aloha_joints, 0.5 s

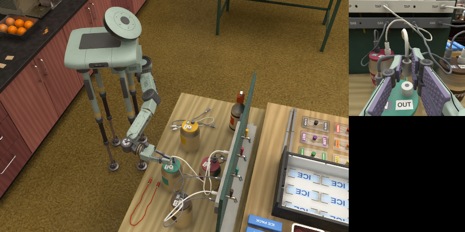R joints 74 107 115 48 146 93 -96, 377 -778 285, 91 -41 -8, -41 -91 0, 15. Torso joints 539. Base. Camera 432 -1837 1822, 0 67 -75, 100 -4 -4
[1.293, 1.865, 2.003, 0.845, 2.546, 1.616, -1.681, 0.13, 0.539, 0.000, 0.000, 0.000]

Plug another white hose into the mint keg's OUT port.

[1.293, 1.838, 2.012, 0.840, 2.559, 1.609, -1.704, 0.00, 0.539, 0.000, 0.000, 0.000]
